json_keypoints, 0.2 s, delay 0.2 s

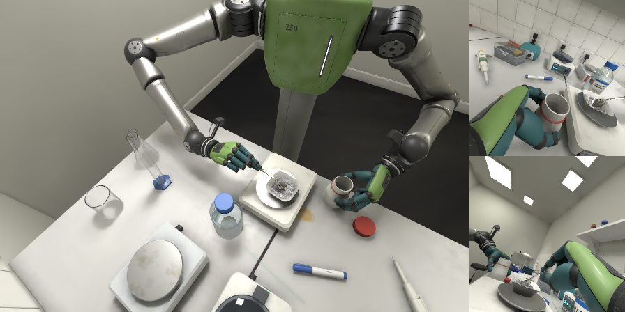R 461 -38 1031, 12 90 -41, 23 37 90, 0, tips 15 42 124, 16 54 126, 7 45 63, -11 43 56, -22 42 51. L 420 206 961, 17 -81 -56, -98 -20 -1, 56, tips 16 -11 124, 24 -81 125, 6 -83 125, -10 -43 56, -22 -42 51. Camera 800 58 1593, -52 -25 -82, -36 93 -5
{"right": {"points": [445.9, -146.9, 1080.2, 458.4, -42.2, 1022.1, 463.1, -34.7, 1040.1], "thumb": [15.3, 41.6, 124.0], "index": [16.5, 53.9, 125.8], "middle": [6.5, 44.6, 63.2], "ring": [-10.6, 43.0, 56.1], "little": [-22.3, 42.0, 50.9]}, "left": {"points": [399.6, 302.9, 1028.0, 382.5, 197.9, 960.6, 457.4, 213.2, 961.0], "thumb": [15.7, -10.6, 124.4], "index": [23.8, -80.5, 125.2], "middle": [5.7, -83.4, 125.1], "ring": [-10.2, -43.0, 55.9], "little": [-22.3, -42.1, 51.0]}}

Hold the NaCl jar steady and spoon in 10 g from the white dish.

{"right": {"points": [443.1, -164.0, 1058.7, 456.7, -50.9, 1019.7, 460.9, -46.6, 1038.8], "thumb": [17.1, 52.9, 119.8], "index": [18.4, 42.1, 121.4], "middle": [6.5, 44.6, 63.1], "ring": [-10.8, 43.3, 56.1], "little": [-21.9, 42.0, 50.8]}, "left": {"points": [399.7, 302.9, 1027.9, 389.9, 199.5, 960.6, 450.0, 211.8, 960.9], "thumb": [14.7, -23.6, 123.4], "index": [23.5, -75.4, 125.0], "middle": [6.7, -77.5, 124.1], "ring": [-10.6, -42.4, 55.6], "little": [-21.9, -42.2, 51.0]}}
